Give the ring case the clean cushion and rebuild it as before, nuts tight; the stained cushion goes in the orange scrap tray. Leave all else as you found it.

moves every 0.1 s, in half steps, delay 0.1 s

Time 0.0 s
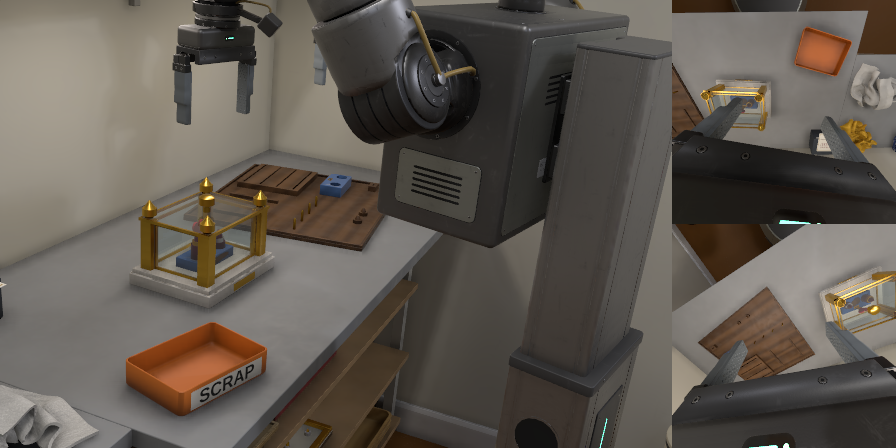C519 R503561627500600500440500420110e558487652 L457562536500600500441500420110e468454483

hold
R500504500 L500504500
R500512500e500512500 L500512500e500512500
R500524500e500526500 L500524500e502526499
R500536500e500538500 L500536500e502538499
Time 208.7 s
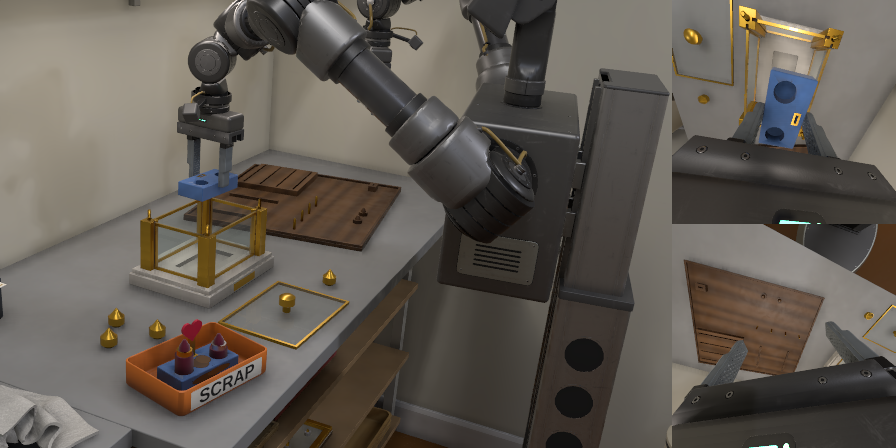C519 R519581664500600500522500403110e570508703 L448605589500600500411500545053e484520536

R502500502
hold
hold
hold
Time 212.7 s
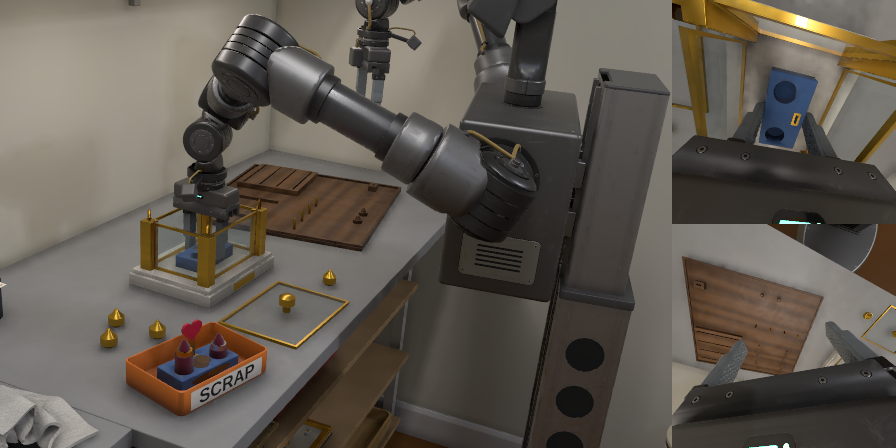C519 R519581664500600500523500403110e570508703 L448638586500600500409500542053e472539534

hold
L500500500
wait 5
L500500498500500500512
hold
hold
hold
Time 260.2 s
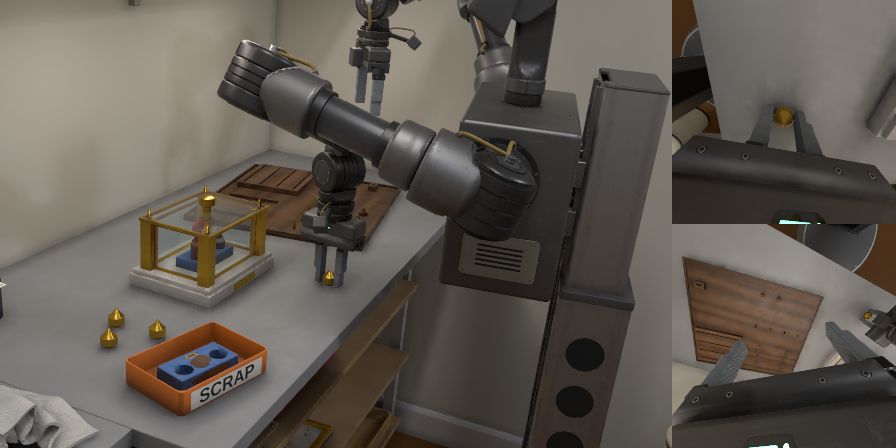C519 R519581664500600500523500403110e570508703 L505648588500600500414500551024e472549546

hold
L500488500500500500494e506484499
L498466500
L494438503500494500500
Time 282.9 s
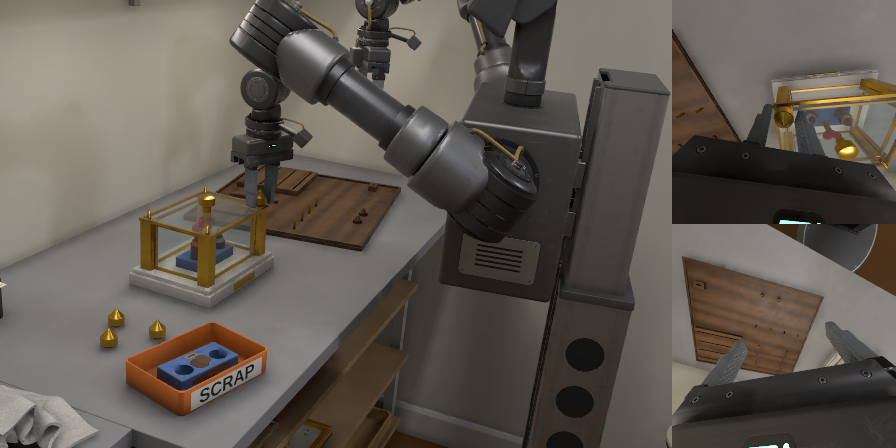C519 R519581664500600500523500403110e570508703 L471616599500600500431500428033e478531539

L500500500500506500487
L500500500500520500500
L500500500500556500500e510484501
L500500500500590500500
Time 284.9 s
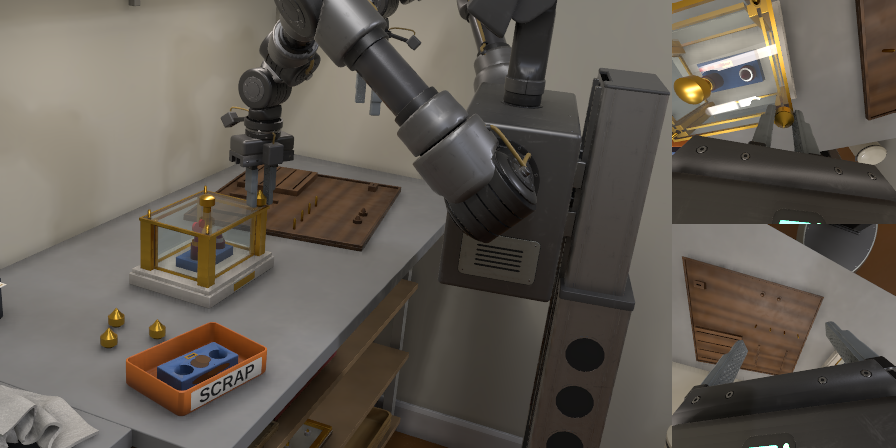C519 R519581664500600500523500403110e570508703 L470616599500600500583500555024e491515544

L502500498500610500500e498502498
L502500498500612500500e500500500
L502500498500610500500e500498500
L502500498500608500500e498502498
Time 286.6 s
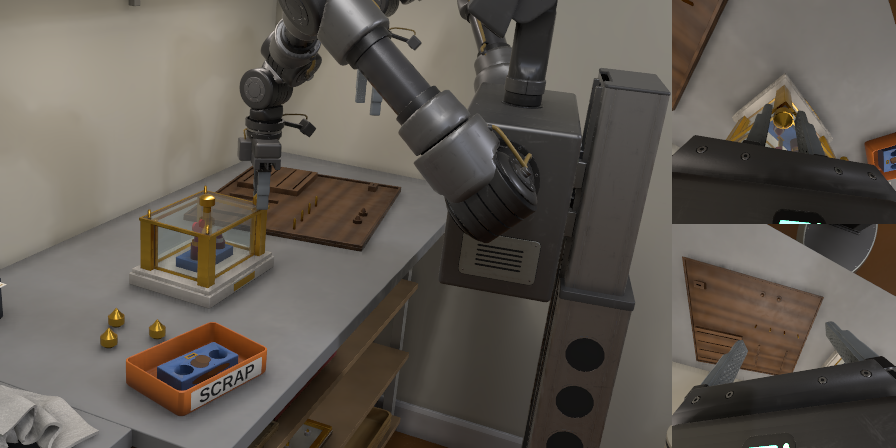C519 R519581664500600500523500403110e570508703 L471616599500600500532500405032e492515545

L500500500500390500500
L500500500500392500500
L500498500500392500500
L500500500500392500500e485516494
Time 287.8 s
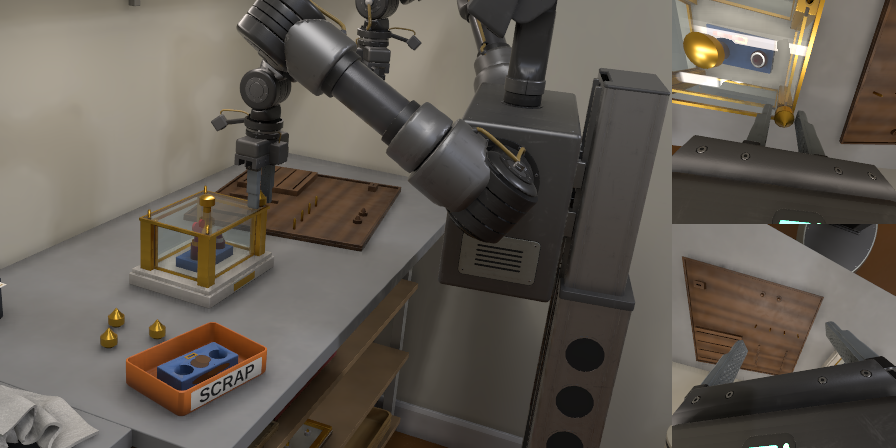C519 R519581664500600500523500403110e570508703 L471616599500600500536500593032e480528539

L500500500500390500500e498502502
L500500500500390498500
L502500500500390500500e502498502
L500500498500388500500e502498502
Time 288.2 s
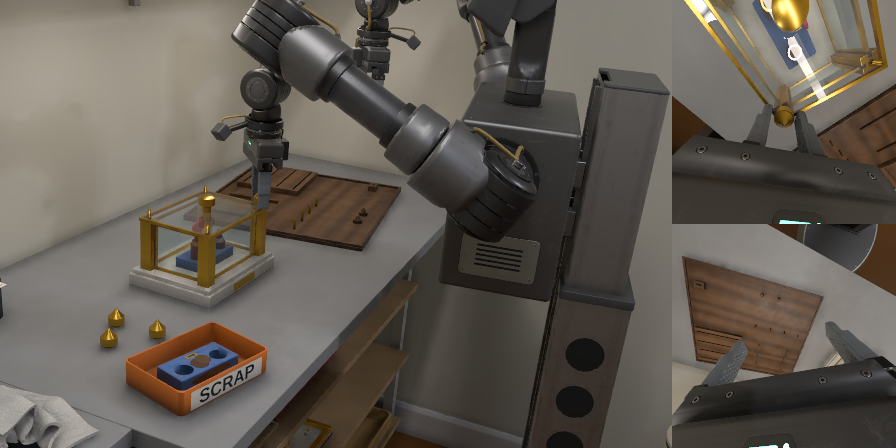C519 R519581664500600500523500403110e570508703 L471616599500600500447500585032e478530539

L500498498500392500500e500500500
L500500500500390498500e500500500
L500502500500390500500
L500500500500392500500e502498500
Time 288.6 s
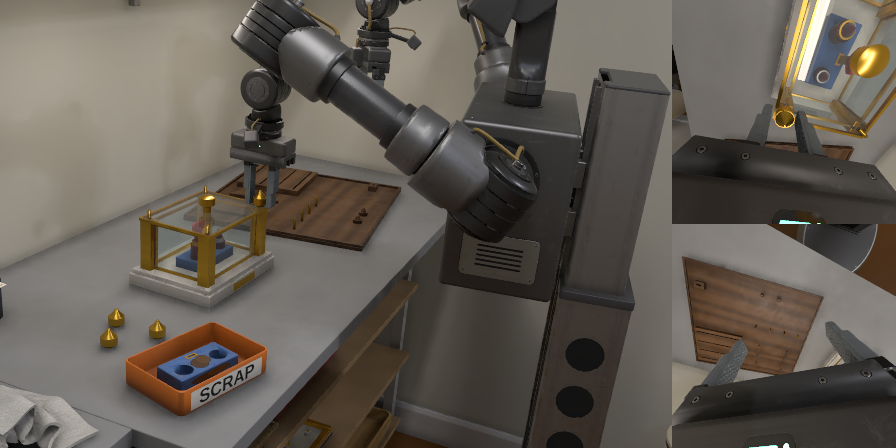C519 R519581664500600500523500403110e570508703 L471616599500600500404500529032e478530539

L500500500500392500500e502496500
L500498500500390500500e498502498
L502500500500398500500e500500498
L500500500500434500500
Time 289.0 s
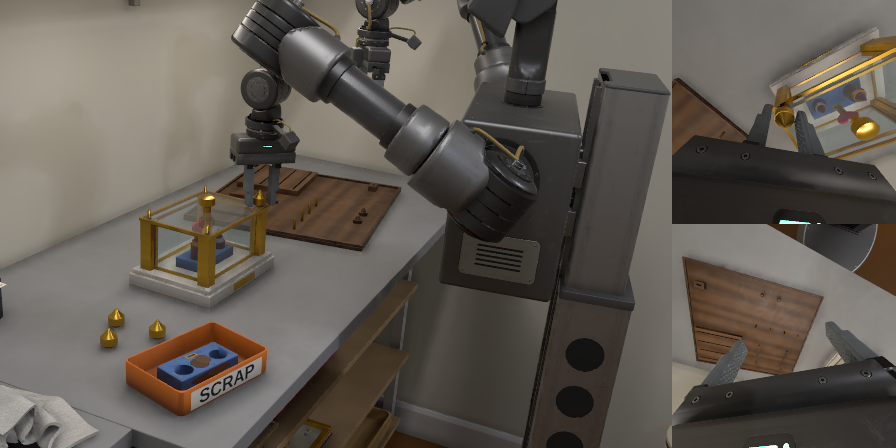C519 R519581664500600500523500403110e570508703 L471616599500600500419500442032e478530539

hold
hold
hold
L500500498502506500483
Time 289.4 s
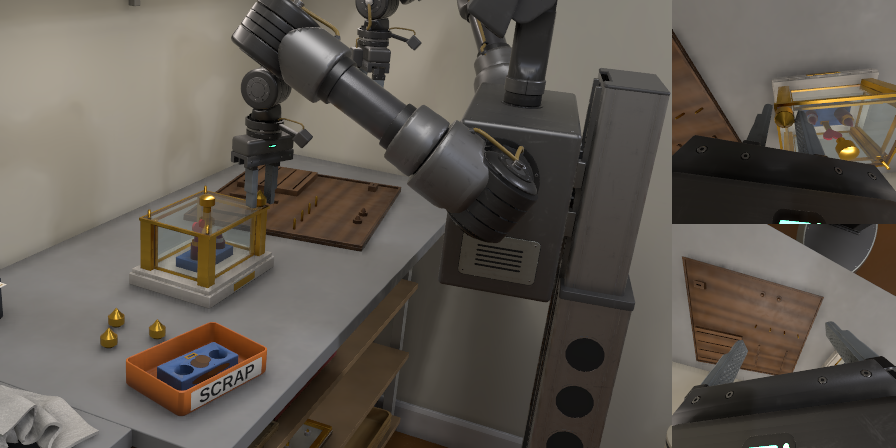C519 R519581664500600500523500403110e570508703 L471616599500600500431500428032e478530539

L500500498502518500500
L500500500500552500500e508486503
L500500500498586500500
L500500500498600500500
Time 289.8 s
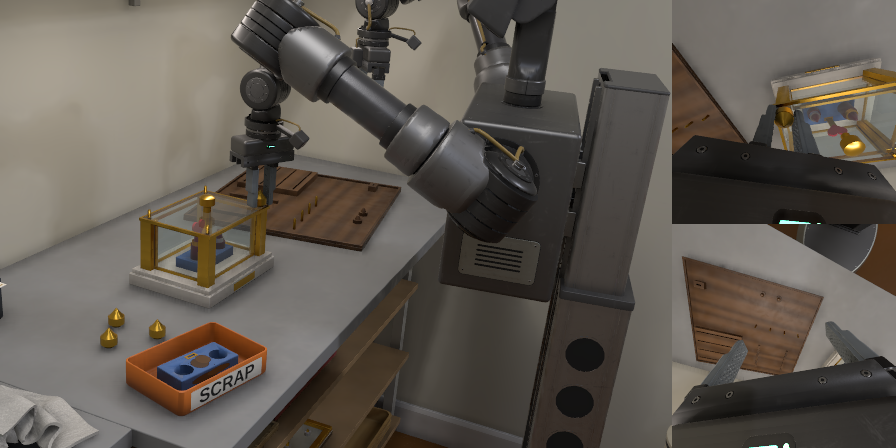C519 R519581664500600500523500403110e570508703 L471616599500600500419500442023e479529539

L500500500500602500500e517478506
L502500500500602500490
L502500500500602500500
L502500500500604500500
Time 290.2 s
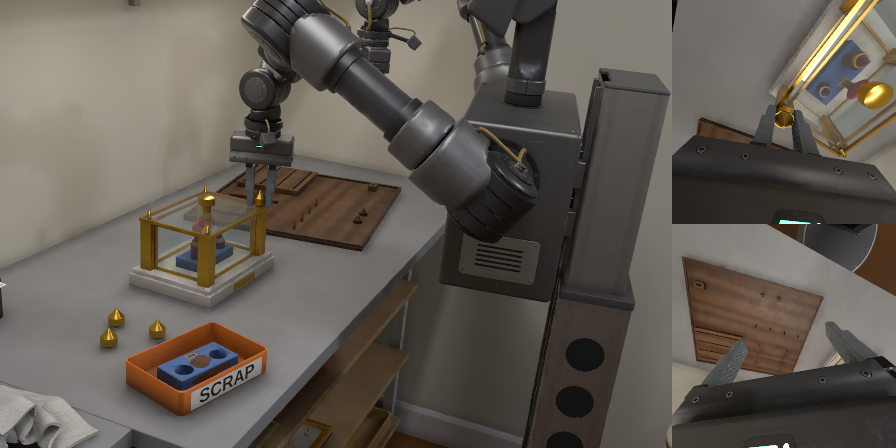C519 R519581664500600500523500403110e570508703 L471616599500600500403500523023e482524540

L502500500500602502500
L502500500500604502500e519478510
L502500500500604500500
L502500500500604500500
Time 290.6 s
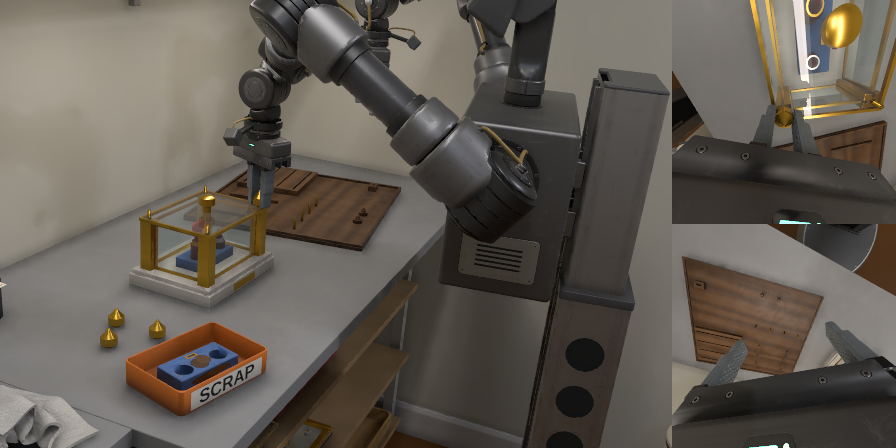C519 R519581664500600500523500403110e570508703 L470616599500600500438500578023e485521541

L502500500500602500500e519480510
L502500500500602500500
L504500499500602500500
L504500499500600500500
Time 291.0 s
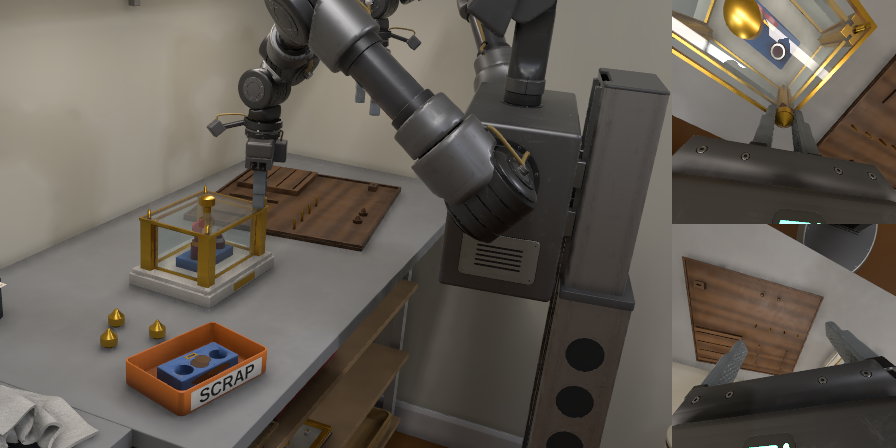C519 R519581664500600500523500403110e570508703 L470616599500600500511500599023e489517543

L504500499500602500500e508494501
L502500500500604500500e495504495
L502500498500602500500
L502500498502602500500e497500496
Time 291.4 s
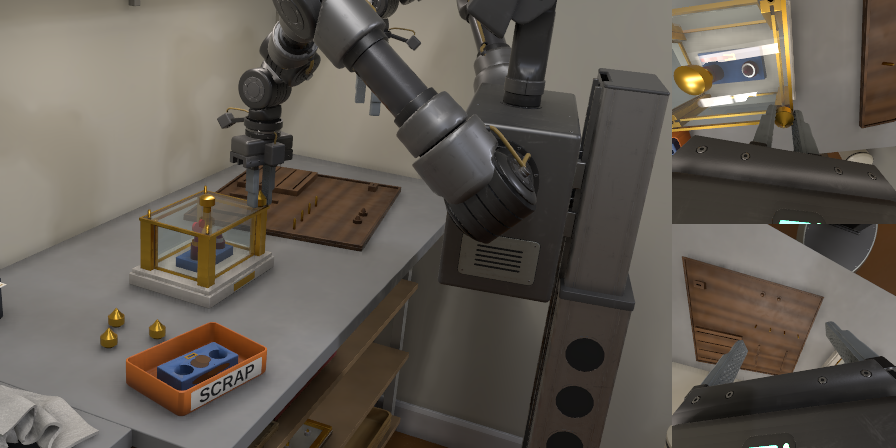C519 R519581664500600500523500403110e570509703 L470616599500600500576500565023e491516544

L502500498502598500500
L502500498500584500500e502498498
L502500498500564500500e493504495
L500500498500478500500e500498500
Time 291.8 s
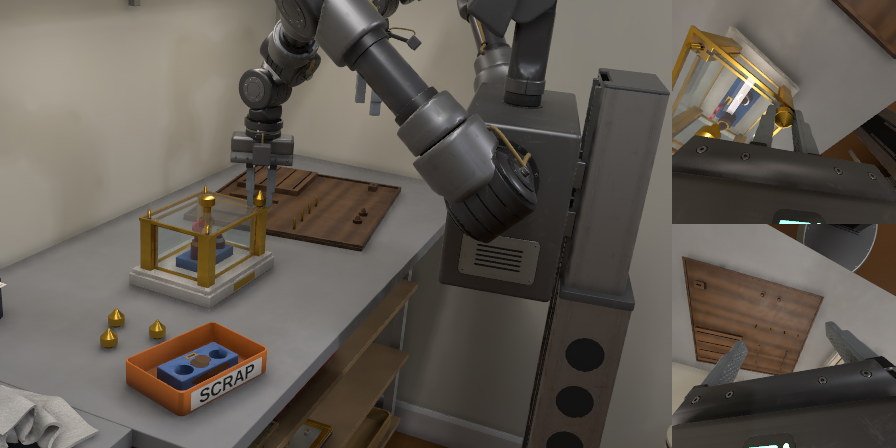C519 R519581664500600500523500403110e570508703 L471616599500600500600500500023e491515544

hold
hold
hold
hold
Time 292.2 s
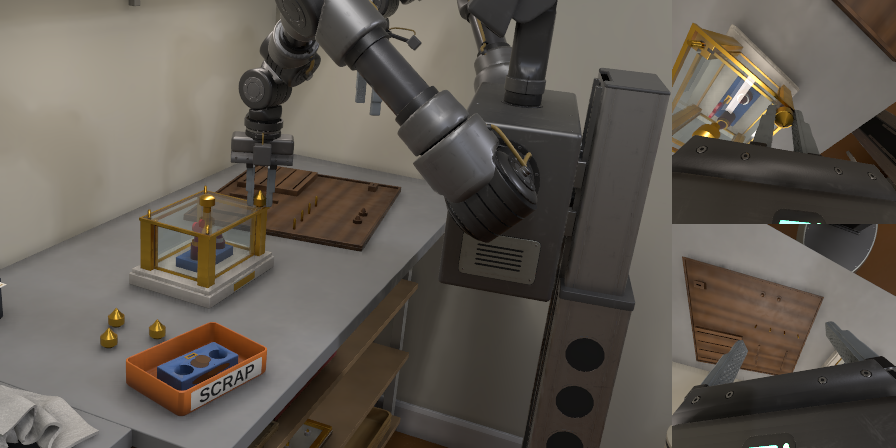C519 R519581664500600500523500403110e570508703 L470616599500600500600500509023e491515545

L500500498500506500500
L500500498500514500500e496504497
L500500498500518500500
L500500498500518500500e493506495
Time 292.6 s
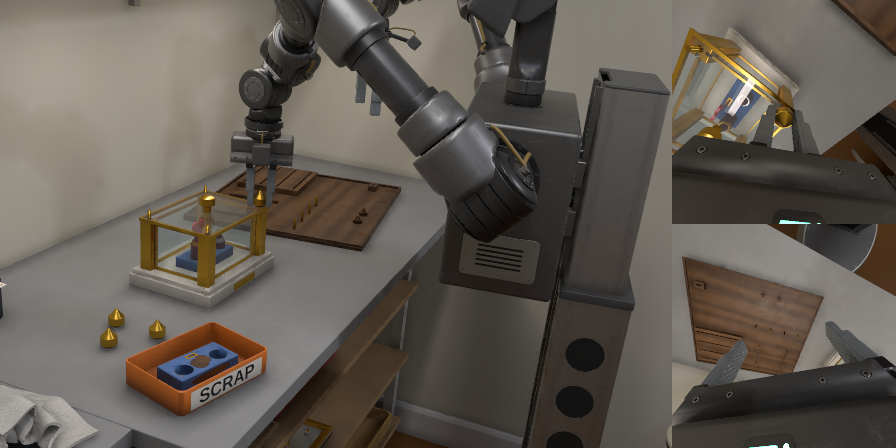C519 R519581664500600500523500403110e570508703 L471616599500600500600500502023e491515544

L500500498500518500500
L500500498500518500500
L500500498500512500500
hold
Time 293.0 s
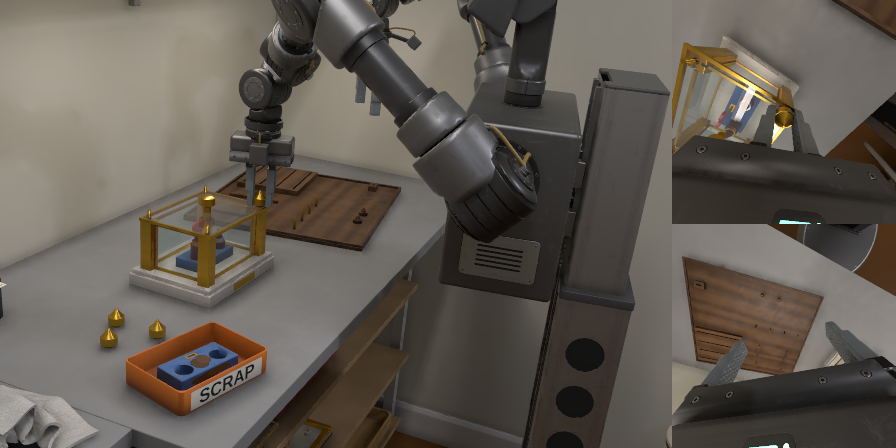C519 R519581664500600500523500403110e570508703 L471616599500600500600500490023e490516544

hold
L500500498500508500500
L500500498500514500500
L500500498500514500500
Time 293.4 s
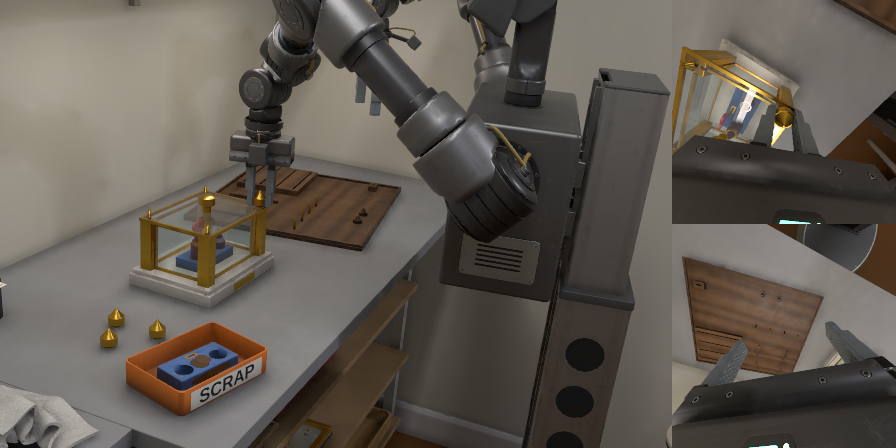C519 R519581664500600500523500403110e570508703 L471616599500600500599500487023e491516544

L500500498500514500500
L500500498500510500500
hold
hold
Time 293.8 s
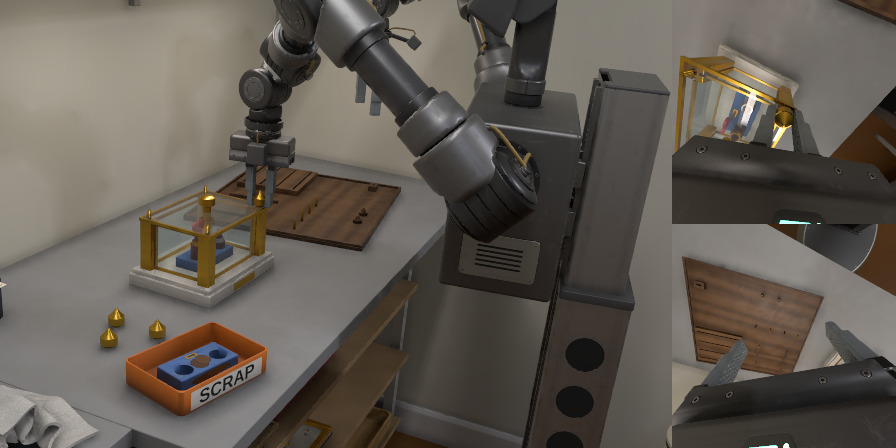C519 R519581664500600500523500403110e570508703 L471616599500600500598500480023e491515544

L500500498500502500523
hold
hold
hold
hold
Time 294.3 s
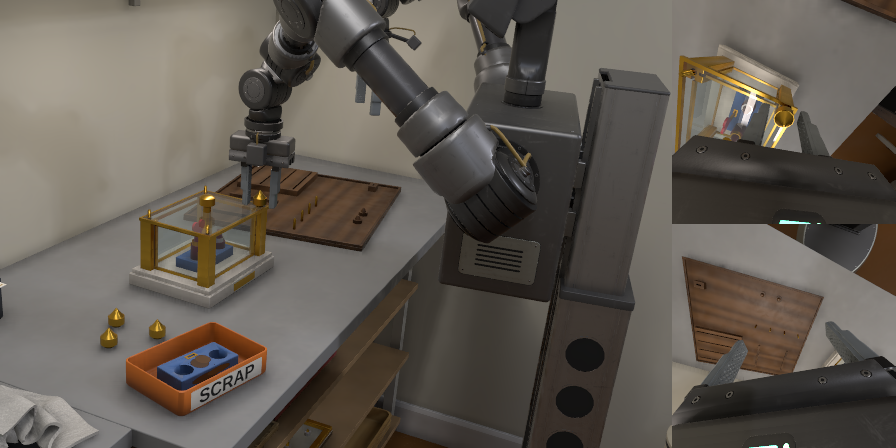C519 R519581664500600500523500403110e570508703 L470616599500600500598500479046e491515544

hold
L500486502
L500462500
L497452494500494500500
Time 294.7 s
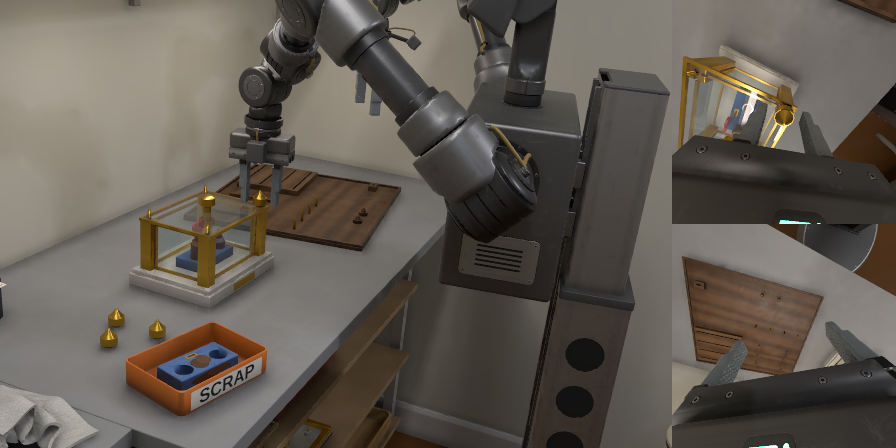C519 R519581664500600500523500403110e570508703 L470614599500600500598500479046e491515544

L490456483500484500500
L482472472500470500500
L475488463500460500500
L470498456500452500500
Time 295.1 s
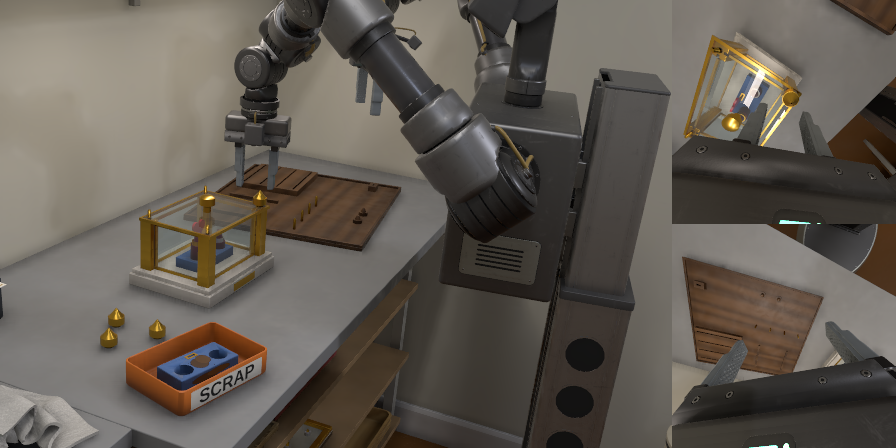C519 R519581664500600500523500403110e570508703 L468606595500600500600500495046e493511539

L465502452500450500500
L463500446500444500500
L460500441500436500500e471520449
L455500435500430500500e469524446
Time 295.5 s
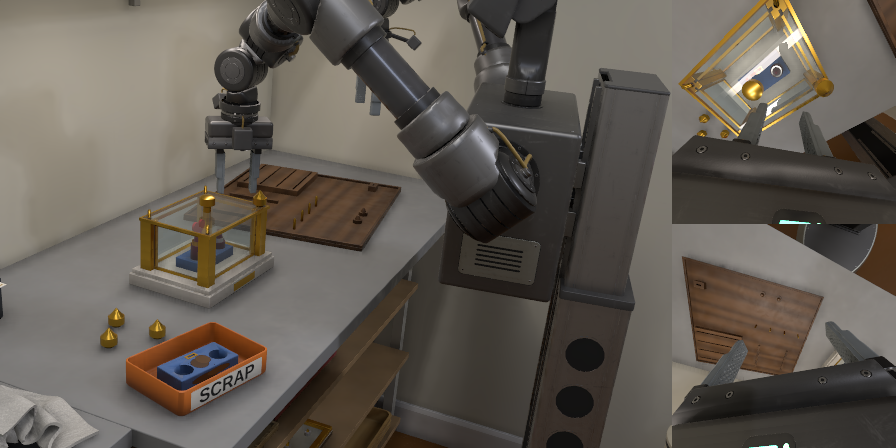C519 R519581664500600500523500403110e570508703 L459606582500600500591500541046e487514527

L453500434500428500500
L453500434500428500500
L455500435498430500500
L457500437498430500500
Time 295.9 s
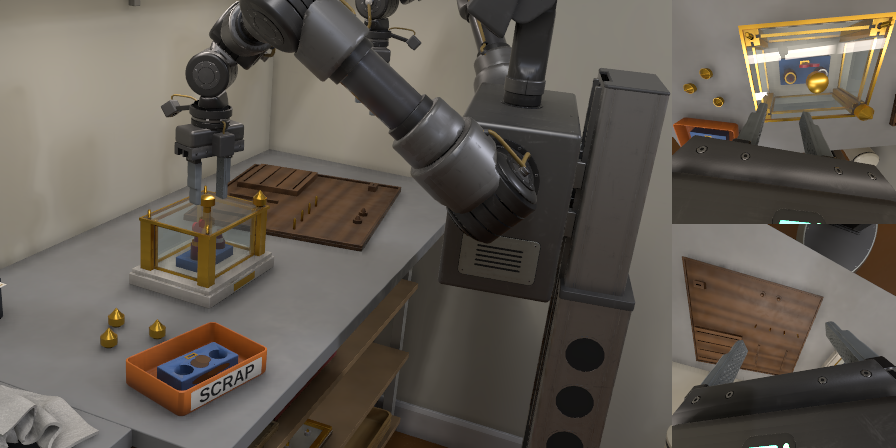C519 R519581664500600500523500403110e570508703 L450606570500600501562500578046e483517518

L455500437500430500500e480528452
L455500435500430500500
L455500435500430500500
L457506437500432500500
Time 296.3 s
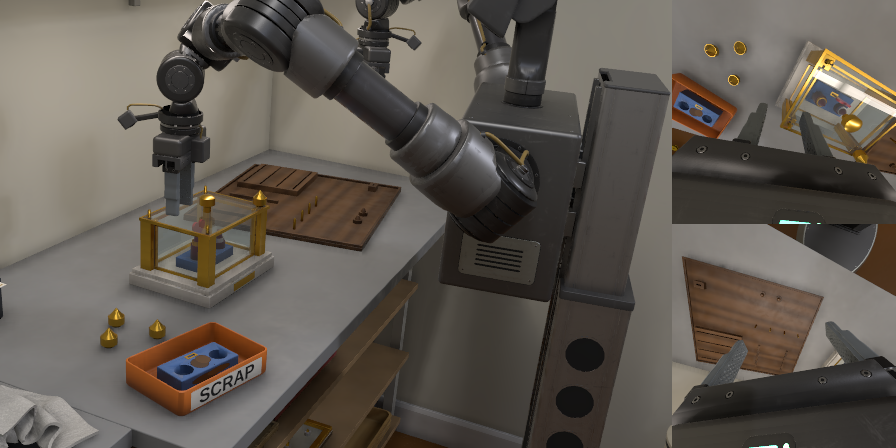C519 R519581664500600500523500403110e570508703 L439606554500600500507500600046e479523507

L460520443500438500500
L463540446498442500500
L465558452498448500500
L468574456500452500500
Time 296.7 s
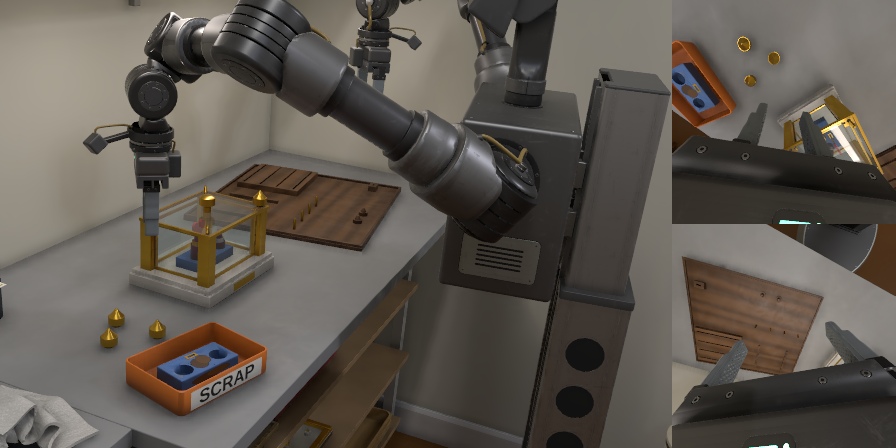C519 R519581664500600500523500403110e570508703 L430614542500600500463500593046e475531501

L470582458500454502500
L475582463500460502500
L480574470500468500500
L485558480500476500500
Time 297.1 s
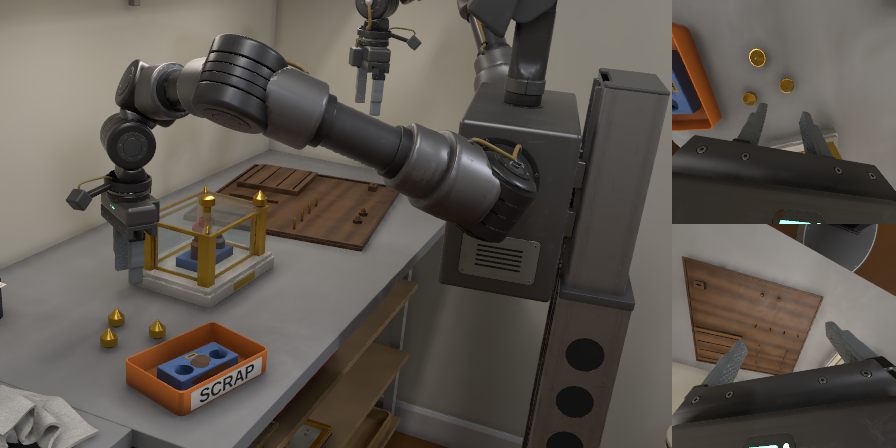C519 R519581664500600500523500403110e570508703 L425630535500600500439500579046e471541496

L490542487500484502500e492524497
L495524493500492502500
L497510496
hold
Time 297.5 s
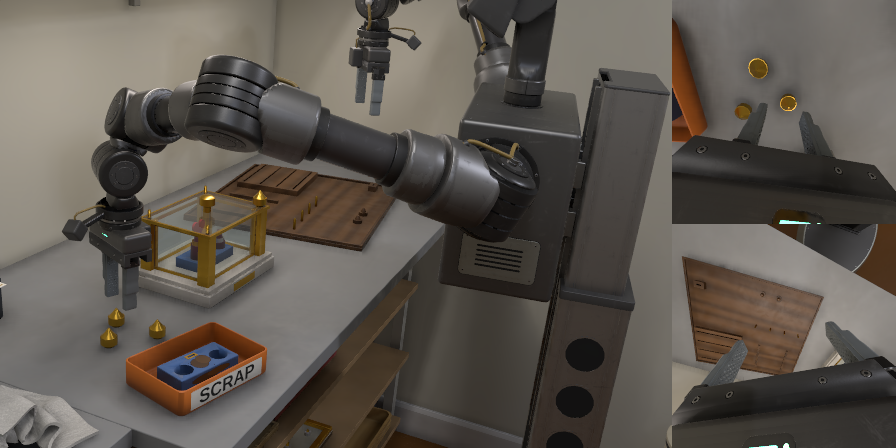C519 R519581664500600500523500403110e570508703 L423638532500600500431500572046e469547495

hold
hold
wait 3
L494502503500516500494
L491506505500530500500e493514509
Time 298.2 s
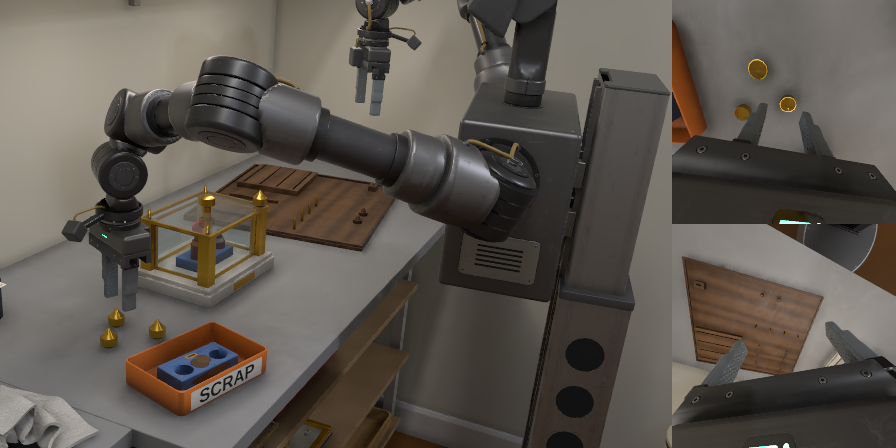C519 R519581664500600500523500403110e570508703 L423638532500600500431500573046e469547495

L493524505500524500500
L496542501500510500500
L500544498
L500536500
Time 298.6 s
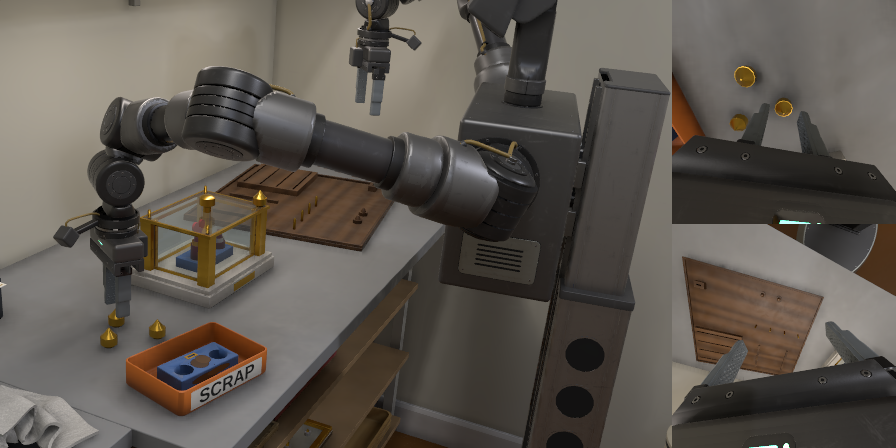C519 R519581664500600500523500403110e570508703 L422643533500600500443500582040e467551497

L500520500
L500506500
hold
hold
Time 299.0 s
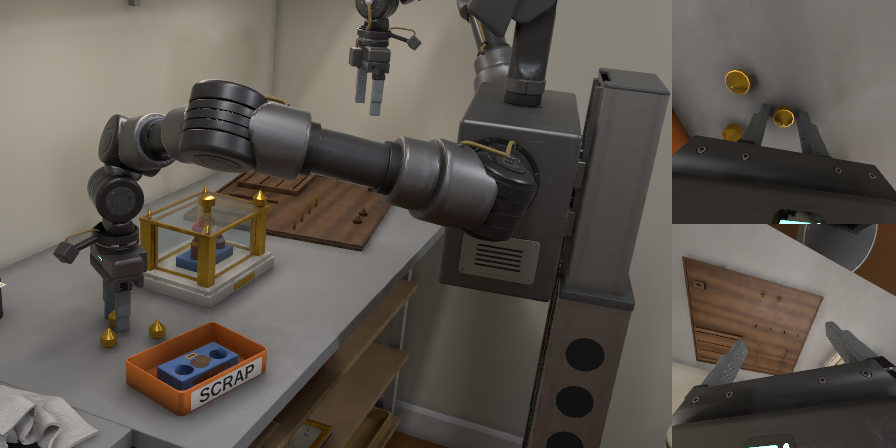C519 R519581664500600500523500403110e570508703 L422648533500600500443500582040e466555497

L500500500500500500480
hold
hold
hold
hold
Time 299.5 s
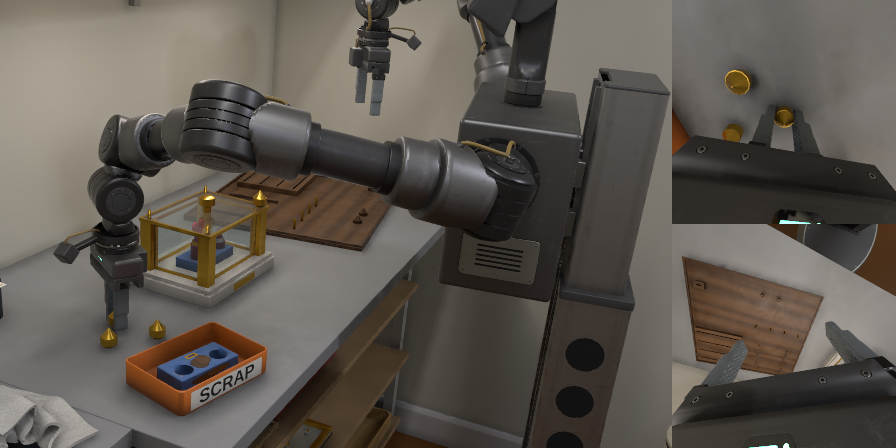C519 R519581664500600500523500403110e570508703 L422648533500600500443500582024e466555497

hold
L500486502500498500494
L500462502500496500500
L501434508500484500500
L504414518500468500500
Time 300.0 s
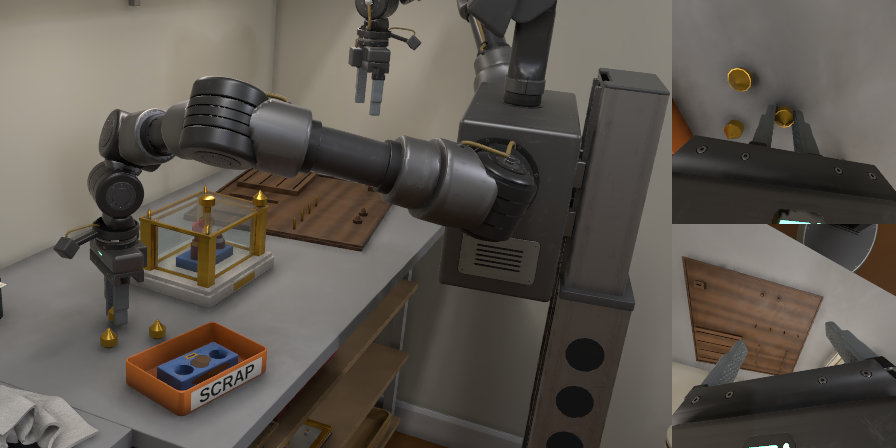C519 R519581664500600500523500403110e570508703 L421644533500600500442500582024e467553497

L504410528500450500500
L505420536500434498500e511452537
L503432542500424498500e512452545
L504442544500418500500e510458547
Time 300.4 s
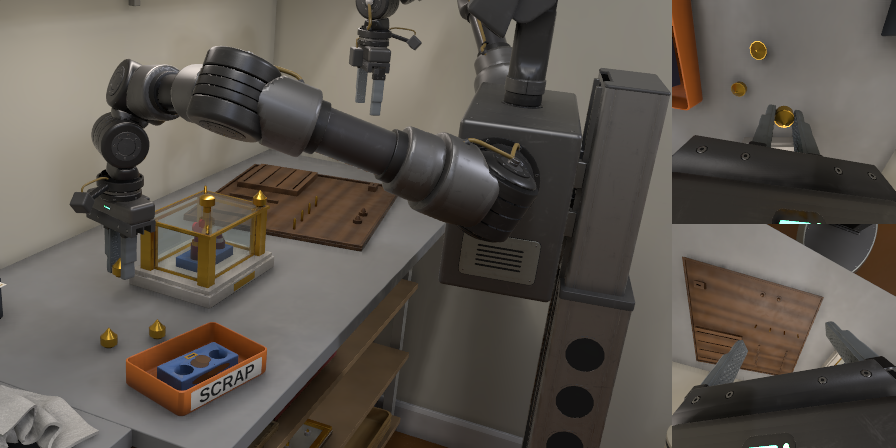C519 R519581664500600500523500403110e570508703 L422625540500600500413500550024e470541503

L504446546500414500500e510462549
L504450546500414500500e512466549
L504450546500414500500e513468551
L504454546502412498500e515472551
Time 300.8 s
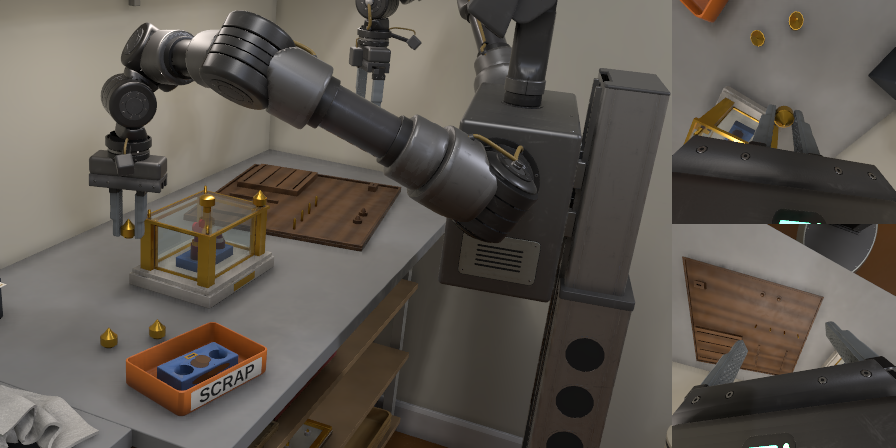C519 R519581664500600500523500403110e570508703 L423614549499600500400499496024e472535511

L504462548502410500500e513476551
L505476550500408500500e509490549
L505486552500406500500e504498548
L505496550500406500500e504502546
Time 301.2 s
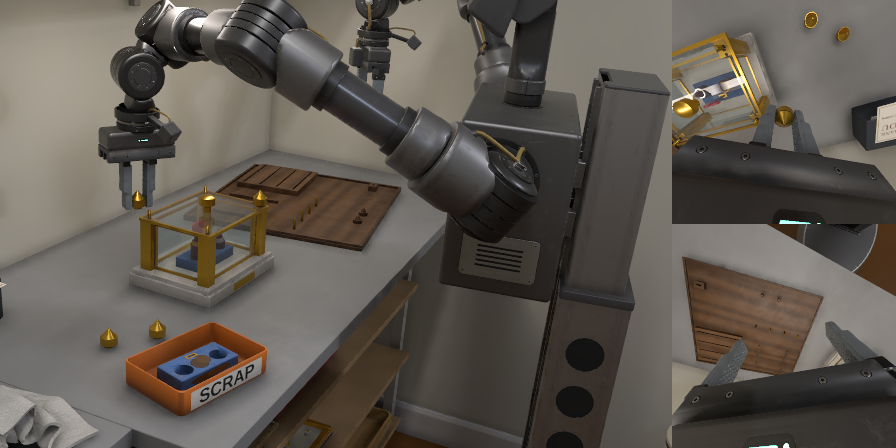C519 R519581664500600500523500403110e570508703 L424606561500600500430500428024e475530524

L502500546500412500500e503508542
L503500542502422500500e503508538
L504500534502438500500e504506528
L503500522500456500500
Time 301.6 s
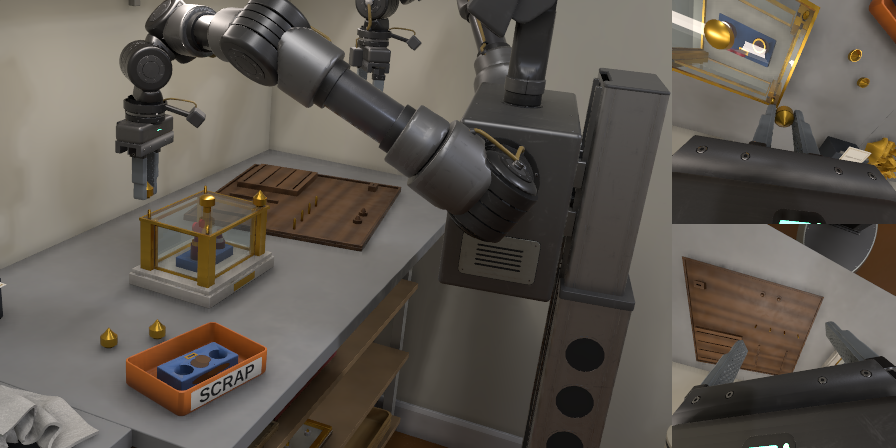C519 R519581664500600500523500403110e570509703 L425606570500600500485500401024e476531533

L500500512500472500500
hold
L500500500
hold
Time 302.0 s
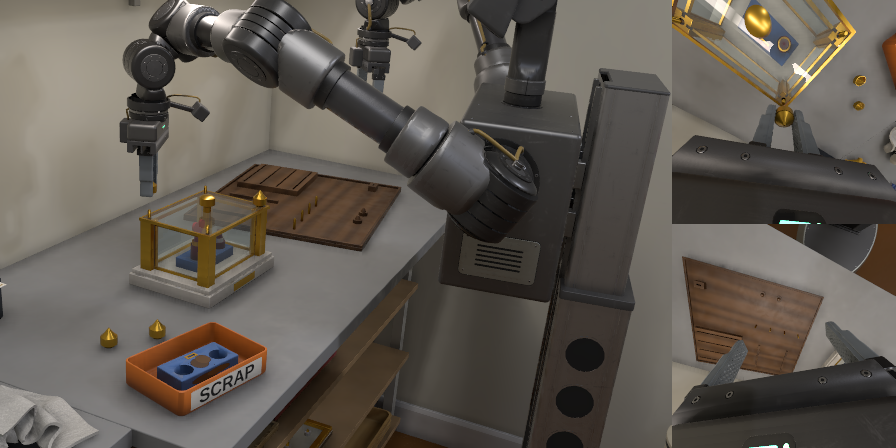C519 R519581664500600500523500403110e570508703 L425606573500600500502500400024e476532535

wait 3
L500500500
hold
hold
L500520502
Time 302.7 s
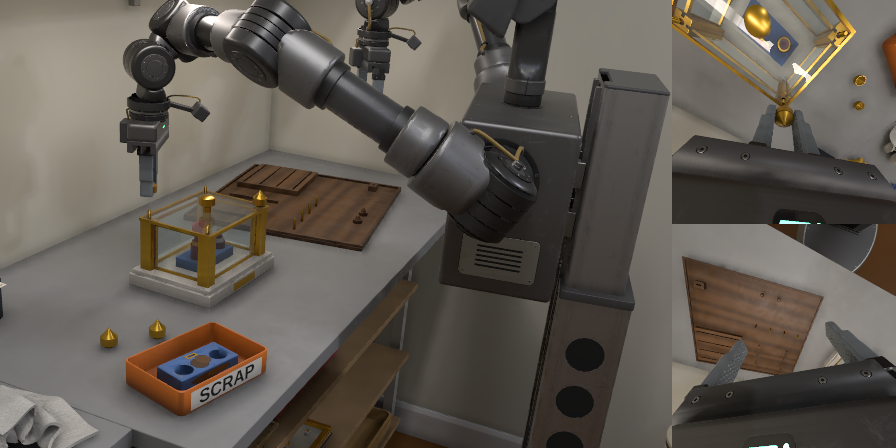C519 R519581664500600500523500403110e570508703 L425606573500600500502500400024e476532535

L501540504
L500540502
L500528500
L502518500
